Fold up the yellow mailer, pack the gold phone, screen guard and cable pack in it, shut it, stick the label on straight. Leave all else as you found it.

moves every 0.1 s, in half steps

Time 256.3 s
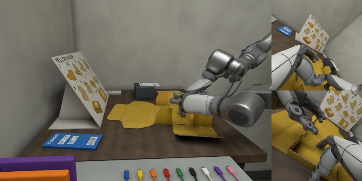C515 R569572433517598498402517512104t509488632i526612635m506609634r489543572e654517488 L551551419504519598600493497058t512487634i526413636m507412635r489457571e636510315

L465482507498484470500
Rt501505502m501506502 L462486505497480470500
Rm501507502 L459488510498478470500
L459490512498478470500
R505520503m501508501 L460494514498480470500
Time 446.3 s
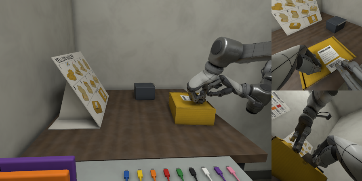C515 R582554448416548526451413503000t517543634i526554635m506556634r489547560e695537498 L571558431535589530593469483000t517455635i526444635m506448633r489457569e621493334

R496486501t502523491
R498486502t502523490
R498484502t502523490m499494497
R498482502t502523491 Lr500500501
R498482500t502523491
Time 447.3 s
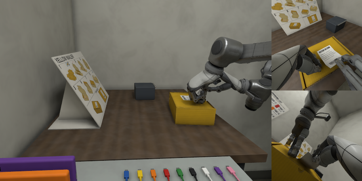C515 R580550449416548526451413503000t518546634i526556636m506557635r489547560e695537498 L571558431535589530593469483000t517455635i526444635m506448633r489457569e621493334

Rt501519492
Rt501519492
Rt501519492
Rt501519492
Rt501519492
Rt501519492
Rt501519492i497489496
Rt501519492
Rt501519492
Rt501519492
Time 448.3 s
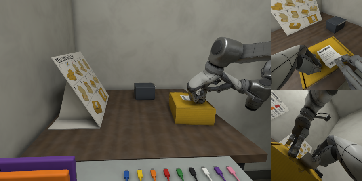C515 R580550449416548526451413503000t518546634i527556636m506556635r489547560e695537498 L571558431535589530593469483000t517455635i526444635m506448633r489457569e621493334

Rt501519491
Rt501519491
Rt501519492
R500496500t501519492
R498492500t501519492m500495498
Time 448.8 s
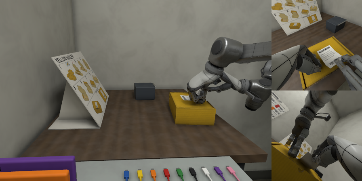C515 R580550449416548526451413503000t518545634i527556636m506556634r489547560e695537498 L571558431535589530593469483000t517455635i526444635m506448633r489457569e621493334

R496488501t501519492i496489495
R496488501t501519492 Lm500498502
R496488501t501519492
R496488501t501519492 Lt501497499
R496488501t501519492 Lm500497501
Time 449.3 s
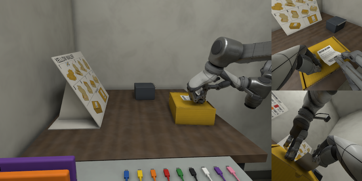C515 R579547449416548526451413503000t518546634i526556636m506556634r489547560e694537498 L571558431535589530593469483000t517455635i526444635m506449634r489457569e621493334

R498488500t501519492
R498488500t501519492
R498486500t501519492 Lt501496499m500497502
R500486502t501519492 Lr500500499
R500486502t501519492
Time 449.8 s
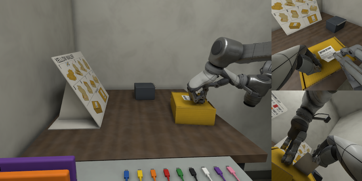C515 R577544449416548526451413503000t518545634i526556636m506555634r489547560e693537497 L571559432535589530593469483000t517455635i526444635m506449633r489457569e621493334

R498486502t501519492i496488495
R498486500t501519492
R498486500t501519492m500497499
R500484500t501520492i497487495
R500486502t500517493i497489495m500499499
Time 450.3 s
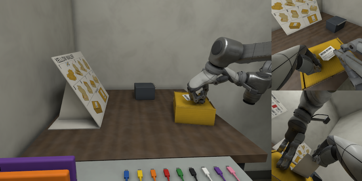C515 R576541449416548526451413503000t518547633i526555636m506555634r489547560e693537497 L571559431535589530593469483000t517455635i526444635m506450633r489457569e621493334

R496492503t499511496i498491496m500499499r500499501
R494492501t499512495m500497499
R496488501t499513495
R498488500t499511496i498494498m500497499r500500501
R498488500t498505498i498497499m500499499
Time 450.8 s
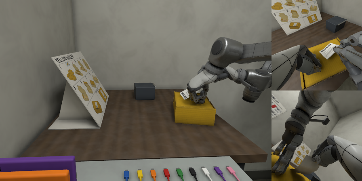C515 R575538449416548526451413503000t518546633i526554635m507556635r489546561e692537497 L571559431535589530593469483000t517455635i526444635m506450633r489457569e621493334

R500490500t498503499i499498499r500499502
R500494500t498504499m500498499r500499503
Rt498504499r500499503
Rt498505498
Rt498505498
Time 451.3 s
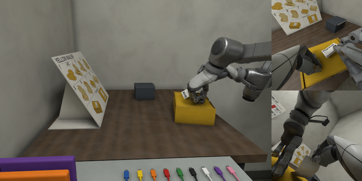C515 R575537449416548526451413503000t518546634i525554635m507555635r489545565e692536496 L571559431535589530593469483000t517455635i526444635m506450633r489457569e621493334

Rt498505498i500499500r500500499
Rt498505498
Rt498505499
Rt498504499r500500501
Rt498504499
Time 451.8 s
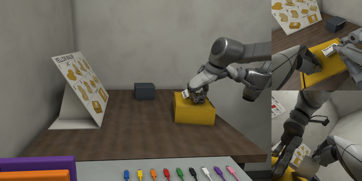C515 R575537449416548526451413503000t518547634i526554635m507555635r489545564e692536497 L571559431535589530593469483000t517455635i526444635m506450633r489457569e621493334

Rt498505498i499498499m500498499
Rt499505498i499497499
Rt500505498r500499501
Rt500505498
Rt500505498
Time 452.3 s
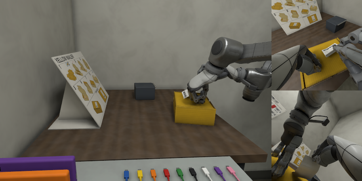C515 R575537449416548526451413503000t518546634i526554635m507555635r489544566e692536497 L571559431535589530593469483000t517455635i526444635m506450633r489457569e621493334

Rt500505498
Rt500505498
Rt500505498
Ri499497499
hold
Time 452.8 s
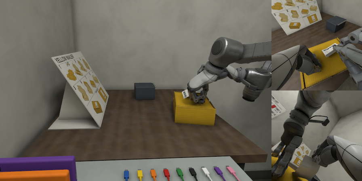C515 R575537449416548526451413503000t518546633i526554635m507555635r489544566e692536497 L571559431535589530593469483000t517455635i526444635m506450633r489457569e621493334

Rt500505499
Rt500506498
Rt500507498i499496499m500498499
Rt501508497i498495498m500497498
Rt500506498i499496499m500498499
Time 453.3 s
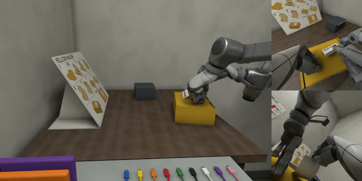C515 R575537449416548526451413503000t518547634i526554636m507555634r489544566e692536497 L571559431535589530593469483000t517455635i526444635m506450633r489457569e621493334

Rt500505498
Rt500506498 Lt501497498
Rt500507498i498495498m499498499
Rt500507498
Rt501508497i498495498m499497499r500501499 Lt501495499i499503500r500499499
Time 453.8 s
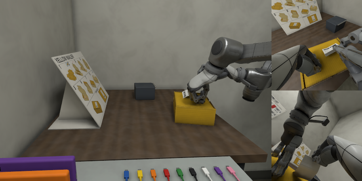C515 R575537449416548526451413503000t518547634i526555636m506555634r489544566e692536497 L571559431535589530593469483000t517456634i526445635m506450633r489457569e621493334

Rt501509496 Li499503499r500499498
R498494502t501510496i498493497m500496498 Lr500499498
R496490503t501511496i498492497r500500499 Lt501496499i500502499
R492488501t501511496
R492488501t501512496m500496498
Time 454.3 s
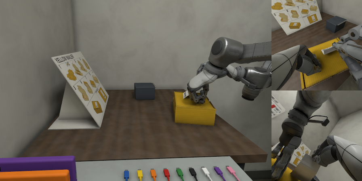C515 R574536449416548526451413503000t518547633i526555636m506554634r489545564e691536496 L571559431535589530593469483000t517456635i526445635m506450633r489455566e621493334

R496492501t501513496i497491497r500500499 Lr500501501
R500496502t501513495i497491496m500495497
Rt501512495i497491496m499495498r500501499
Rt501510496i498493497m499496498
Rt501516494i497490496m499494497
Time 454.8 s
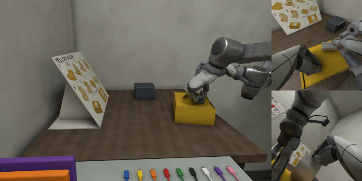C515 R573535449416548526451413503000t518548633i526556636m506553634r489546563e690536496 L571559431535589530593469483000t517456635i526445635m506450633r489456567e621493334

R502498500t502518492i496489495m500493496r500500499
Rt502518492i496488495r500500498
Rt501514494i497489496m500494497
Rt502517492i496486495m499493496
Rt502517492i496486495r499501499
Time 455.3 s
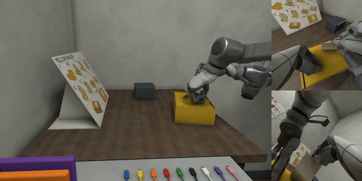C515 R573535449416548526451413503000t518550633i527556636m507553634r489546561e690536496 L571559431535589530593469483000t517456635i526445635m506450633r489456567e621493334

Rt502517492
Rt502518492
Rt502518493
Rt502518492
Rt502518492
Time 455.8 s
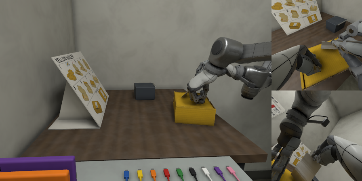C515 R573535449416548526451413503000t518549633i527555636m507553634r488547560e690536496 L571559431535589530593469483000t517456635i526445635m506450633r489456567e621493334

Rt501513495i496490496m499495498
Rt500506497i497493497m499498499
Rt500506497
Rt500501500i498497499m500501501r501499502
Rt500505499i498495498m500499500r501498503
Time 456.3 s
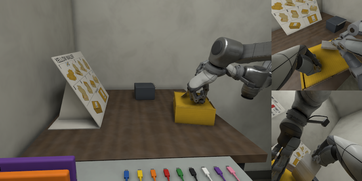C515 R573535449416548526451413503000t518548633i526556636m506553634r489547561e690536496 L571559431535589530593469483000t517456635i526445635m506450633r489456567e621493334

Rt500505499r500498504
Rt500503499i499496498m500500499r500499504 Lm500496502
Rt500503499r500499504
Rt500504498i499495498m500499499
Rt500502499i499496498m500500501r500500499
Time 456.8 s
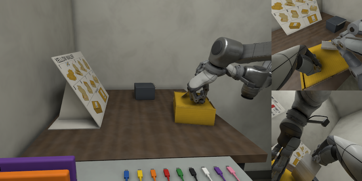C515 R573535449416548526451413503000t518548634i527557636m506554634r489544567e690536496 L571559431535589530593469483000t517456635i526445635m506450632r489456567e621493334

Ri499496499r500500499
Rt500501499
hold
hold
hold
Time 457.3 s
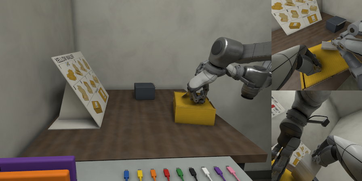C515 R573535449416548526451413503000t518547633i527556636m506553635r489544566e690536496 L571559431535589530593469483000t517456635i526445635m506450632r489456567e621493334

Ri499497499r500501500
hold
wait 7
Rt500501500i499498499
hold
hold
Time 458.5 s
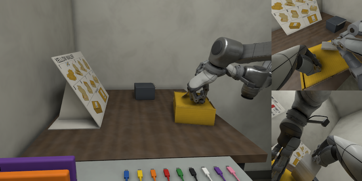C515 R573535449416548526451413503000t518547633i526557636m506553635r489545566e690536496 L571559431535589530593469483000t517456635i526445635m506450632r489456567e621493334

hold
Rt500501499
hold
hold
hold
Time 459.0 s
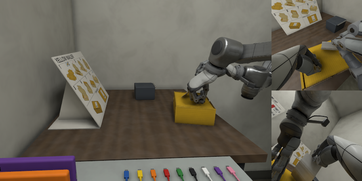C515 R573535449416548526451413503000t518547633i526557636m506553635r489545566e690536496 L571559431535589530593469483000t517456635i526445635m506450632r489456567e621493334

hold
hold
hold
hold
hold
hold
hold
hold
Rm500500499
hold
hold
hold
Rm500500501
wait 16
Lm501497502
hold
hold
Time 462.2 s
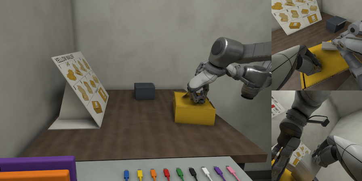C515 R573535449416548526451413503000t518547633i526557636m506553635r489545566e690536496 L571559431535589530593469483000t517456635i526445635m506450632r489456567e621493334

hold
L496482499505504503500t500498499i499500500m500494503
L490466500511508506500t499507500i500493501m500486504r500500502
L484462503520512509500t497516500i500485500m500484501r500500503
L481468506526518509500t497518500i500483501m500481501r500500504
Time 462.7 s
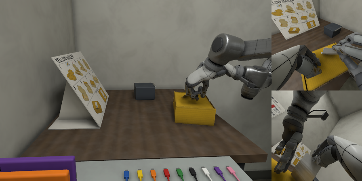C515 R573535449416548526451413503000t518547633i526557636m506553635r489545566e690536496 L568553432533587537593476473014t516465635i526435636m506435635r489456570e621491331

L479474506527520511500i500487500m500487500
L479478508529520513500i500493499m500493500
L477482508529520513500t500501499e494484489
L477484508529518513500i500499500e487478494
L477484510529518513500e482472501
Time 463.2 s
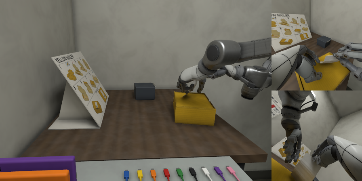C515 R573535449416548526451413503000t518547633i526557636m506553635r489545566e690537496 L562548434532579552587496452032t515473634i526425635m506425635r489456572e621487327

L479486508527518511500e477466508
L485488505516510507500e483476509
Le493492505
hold
hold
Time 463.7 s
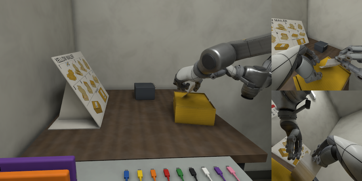C515 R573535449416548526451413503000t518547633i526557636m506553635r489545566e690536496 L559546435532575557584505446032t515473634i526425636m506425635r489456572e618483328

hold
hold
L505498503
L505498505
hold
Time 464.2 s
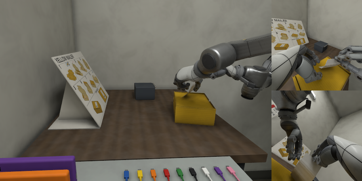C515 R573535449416548526451413503000t518547633i526557636m506553635r489545566e690536496 L559546436532575557584505446032t515473634i526425636m506425635r489456572e618483328

hold
hold
L513498516t500498501i500505500m500503500
L522498531t501497501i500506500m500505500
L525498534t501496500i500507499
L522498533t501495500i500507500m500505500
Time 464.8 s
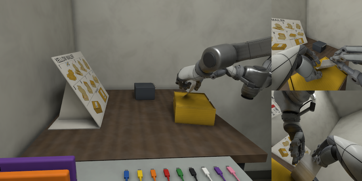C515 R573535449416548526451413503000t518547633i526557636m506553635r489545566e690536496 L562546440532575557584505446026t515471635i526430636m506428635r489456572e619486330

L519498525t501495500i500506500m500505500
L513498516i500505500m500505500
Lt501495500i500506500m500505500
Lt501495500i500506500m500505500
Lt501495500i500506500m500505500
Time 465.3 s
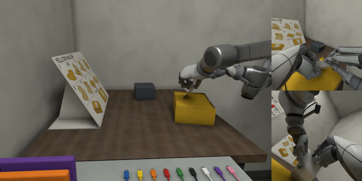C515 R573535449416548526451413503000t518547633i526557636m506553635r489545566e690536496 L565546444532575557584505446009t516463634i526440636m506437635r489456572e620489331

Lt501495500i499505500m500505500
Lt501495500m500505500
Lt501495500m500505500
Lt501495500
Lt500496498i500505498m500502498r500500499
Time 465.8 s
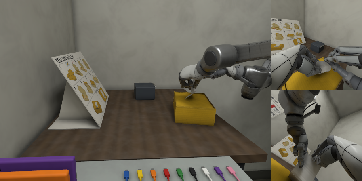C515 R573535449416548526451413503000t518547633i526557636m506553635r489545566e690536496 L565546444532575557584505446000t517458635i526444636m506443636r489456572e620489331

Lt501490496i498509497m500504497r500500497
Lt502484493i497511495m500507495
Lt502483493i497510496r500500497
Lt502483493r500500497
Lt502483494m499506497r500500497
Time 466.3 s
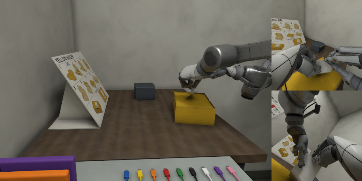C515 R573535449416548526451413503000t518547633i526557636m506553635r489545566e690536496 L565546444532575557584505446000t517457634i526446636m507444634r489456568e620489331

Lt501484494r500500497
Lt501484494r500499497
Lt501484494r500499497
Lt501484494r500499497
R502492502t499496500i500502500m501505500r500499501 Lt501484494r500499497
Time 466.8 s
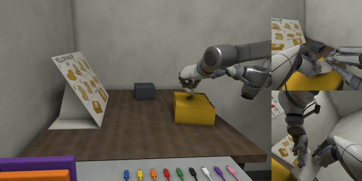C515 R573535449416548526451413503000t518547633i526557636m506553635r489545566e690536496 L565546444532575557584505446000t517457634i526446636m507444634r489455563e620489331

R504482501t498487501i501511501m501513501r500499504 Lt502484494i497510496
R504476501t497482501i500516500m500519501r500499505 Lt502484494r500499498
R504478499500502498500t497485501i500515500 Lt502484494r500499499
R500486500495508493500i499508499e496500476 Lt502484494
R496492499489514486500r500500501e488500466 Lt502484494
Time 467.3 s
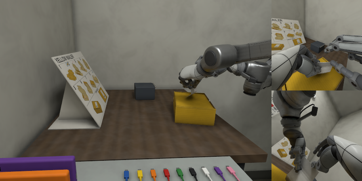C515 R573531449418550527449414506028t515529634i526573636m506572635r489544571e691537494 L565546444532575557584505446000t517457634i526446636m507444634r489454560e620489331

R494494499487516482500e477498464 Lt502484494m499506498
R496496499486516480500t500501500i500499500e471496467 Lt502484494
R496496499484516481500t500501500e468492469 Lt502484494
R496496499486516480500e464490470 Lt502484494
R496498501486518480500e462488472 Lt502484494
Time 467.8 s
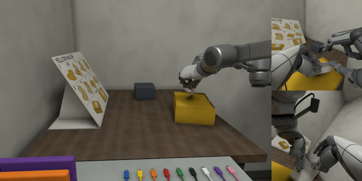C515 R572531449431566530438425523028t515529634i526573635m506572635r489544571e684535485 L565546444532575557584505446000t517457634i526446635m506444635r489454560e620489331

R494496499486518480500e458486473 Lt502484494
R494496499486516480500e457484475 Lt502484494
R494496501487516482500e458484479 Lt502484494
R498496502492510487500 Lt502484494
Lt502484494
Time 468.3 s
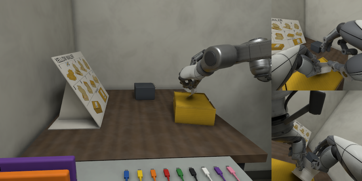C515 R570531449449581530431441542028t515529634i526572635m506572635r489544571e675532480 L564546444532575557584505446000t517457634i526446635m506444635r489454560e620489331

Lt502484494
R502498502 Lt502484494i496510496
R502500502 Lt502484494
R508504499492508503500e490498502 Lt502484494
R515508495485514505500e486496503 Lt502484494m500505497
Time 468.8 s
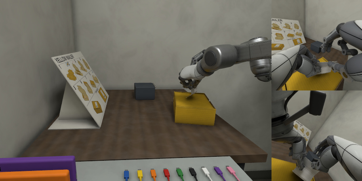C515 R570531448450581530431442543028t515529634i526572635m506572635r489544571e675532480 L565546444532575557584505446000t517457634i525446636m506444635r489454560e620489331

R515508495482516503500e484494503 Lt502484494
R513508495484514503500e482492501 Lt502484494
R504516499e488496502 Lt502484494
R495524505498504500500e492498503 Lt502484494
R491526508 Lt501484494
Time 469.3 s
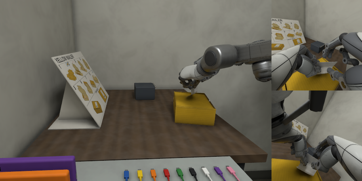C515 R572536447451583526438446557028t515529634i526572635m506572635r489544571e672531481 L565546444532575557584505446000t517457634i525446636m507444635r489454560e620489331

R493522505 Lt501484494
Lt501484494
R502502502 Lt501484494
Lt501484494
Lt501484494
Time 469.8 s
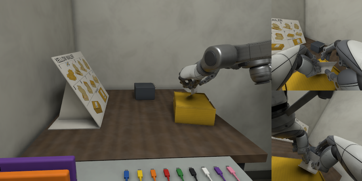C515 R571539448451583526438446557028t515529634i526572635m506572635r489544571e672531481 L565546444532575557584505446000t517457634i525446636m507444635r489454560e620489331

Lt501484494
Lt501484494
Lt501484494m500504498
R503498504 Lt501484494
Lt501484494
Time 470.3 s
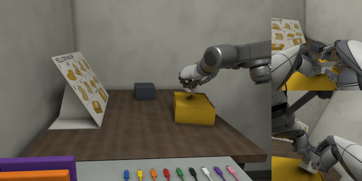C515 R571539448451583526438446557028t515529634i526572635m506572635r489544571e672531481 L565546444532575557584505446000t517457634i525446636m507444635r489454560e620489331

Lt501484494
Lt501484494
Lt501484494
Rt501503500i500496500m500496500 Lt501484494
Rt501505500i500495500m500495500 Lt501484494
Ri500495500m500495500 Lt501484494
Rt501504500i500494500m500495500 Lt501484494
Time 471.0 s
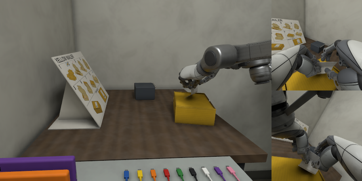C515 R571539448451583526438446557019t516533634i526568636m506568635r489544571e672531481 L565546444532575557584505446000t517457634i525446636m507444635r489454560e620489331

Rt501504500i500495500m500495500 Lt501484494
Ri500494500m500495500 Lt501484494
Rt501504500i500494500m500495500 Lt501484494
Rt501504500i500494500m500495500 Lt501484494
Ri499494500m500495500 Lt501484494
